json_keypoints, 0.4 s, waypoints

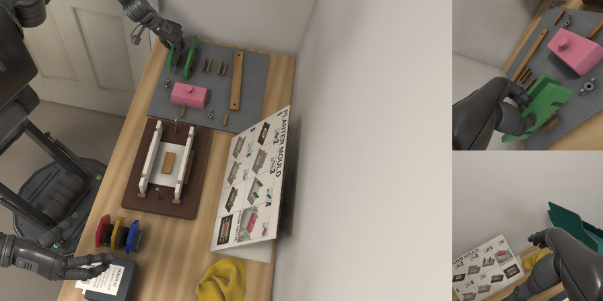R 532 -194 385, 30 82 -48, 94 -33 3, 96, tips 15 -12 123, 21 106 124, 4 106 125, -13 107 122, -28 104 102. L 251 567 110, -8 28 -96, -97 -26 0, 8, tips 16 -35 124, 23 -58 125, 6 -57 125, -10 -40 58, -22 -40 53. Base. Camera 807 -282 1151, -15 47 -87, 88 46 10
{"right": {"points": [495.8, -293.0, 443.0, 477.4, -175.3, 383.3, 586.9, -213.3, 387.2], "thumb": [15.0, -11.9, 123.1], "index": [21.1, 105.6, 124.2], "middle": [4.0, 106.2, 125.3], "ring": [-12.5, 106.7, 121.6], "little": [-28.1, 104.4, 102.2]}, "left": {"points": [260.3, 534.1, 225.0, 237.8, 563.5, 110.1, 264.6, 570.8, 110.0], "thumb": [15.7, -35.1, 124.0], "index": [22.9, -58.5, 125.1], "middle": [6.4, -57.3, 125.4], "ring": [-9.9, -40.5, 57.9], "little": [-21.6, -40.4, 52.5]}, "base": [0.0, 0.0, 0.000]}

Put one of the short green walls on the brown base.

{"right": {"points": [495.7, -293.6, 443.0, 477.2, -175.9, 383.3, 586.7, -213.9, 387.1]}, "left": {"points": [288.0, 460.2, 281.0, 276.5, 494.1, 166.0, 296.5, 495.0, 166.0], "thumb": [16.4, -44.8, 121.1], "index": [22.3, -54.7, 123.9], "middle": [6.0, -51.0, 122.5], "ring": [-10.0, -40.8, 57.3], "little": [-21.3, -40.6, 52.3]}, "base": [0.0, -0.1, 0.000]}
